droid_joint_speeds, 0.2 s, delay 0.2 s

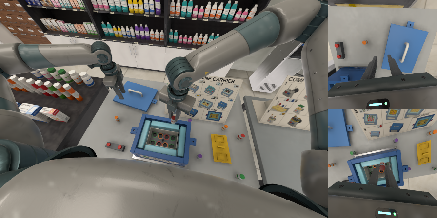R joints 107 10 -108 130 -87 69 -42, 374 11 228, 0 -1 -100, -35 -94 1, 21. L joints 90 63 -100 121 85 -81 -22, 500 339 178, 0 0 -100, 99 16 0, 40. Torso joints 763. Base. Camera 124 14 694, 52 9 -85, 18 -98 0

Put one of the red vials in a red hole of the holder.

[-0.44, -0.15, -0.38, -0.11, -0.63, -0.05, 0.12, 0.92, 0.00, 0.00, 0.00, 0.00, 0.00, 0.00, 0.00, 0.69, 0.000, 0.000, 0.000, 0.00]
